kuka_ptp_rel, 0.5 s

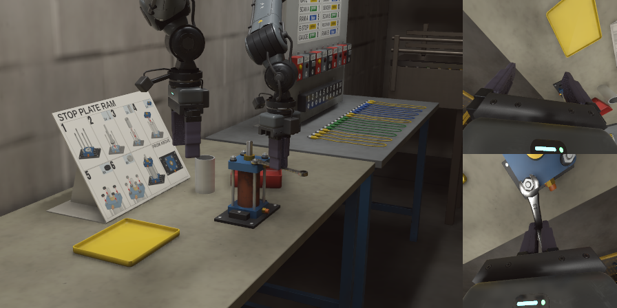R joints 64 -7 -124 96 -62 -28 34, 202 52 166, 0 1 -100, -34 -94 -1, 13. L joints 51 66 -84 121 -70 -29 4, 304 309 255, 0 0 -100, 72 -70 0, 94. Torso joints 713. Base. Camera -311 1336 564, 43 -86 -26, -89 -45 1

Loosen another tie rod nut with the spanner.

R: PTP_REL {A1 -0.48, A2 -0.54, A3 -1.02, A4 2.12, A5 -0.68, A6 -1.74, A7 -0.48}
R: GRIP(7.5)
